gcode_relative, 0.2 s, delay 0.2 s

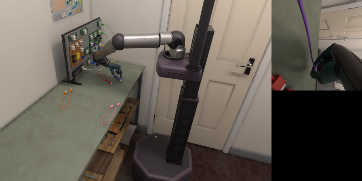R 447 -118 889, -50 40 -76, -66 -75 4, 5, tips 15 33 124, 16 62 125, 7 45 67, -10 41 59, -21 40 54. Base. Camera 120 1258 1667, 11 -84 -53, -98 -17 7

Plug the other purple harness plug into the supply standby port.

G91 G1 X2.0 Y13.5 Z21.6 A0.5 B-5.3 C-0.6 S0.0
M100 (thumb) 0.0 3.1 -1.0
M100 (index) 1.0 -3.2 -1.1
M100 (middle) 0.0 0.1 -3.0
M100 (ring) -0.1 0.1 -1.1
M100 (little) -0.5 1.0 -1.9
